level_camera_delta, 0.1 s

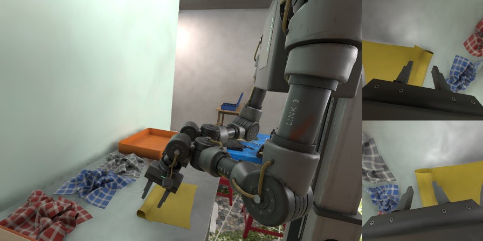R -25 399 756, -35 93 8, 91 36 -19, 49. L -62 399 572, -35 93 7, -91 -36 19, 49. Base. Camera 452, 2 21 98, 100 -8 0

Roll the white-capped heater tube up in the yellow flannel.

R489499502496500483505 L489500503496500483505 B500500500
